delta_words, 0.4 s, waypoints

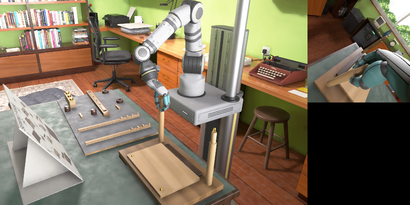R 29 433 893, -1 100 1, 66 1 -75, 14, tips 12 26 104, 20 54 105, 6 52 105. Base. Camera 620, 0 42 91, 100 0 0

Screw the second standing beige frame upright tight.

R right 2 away 2 cw 53 close 14t503515495i499494498m499494498 B500499500
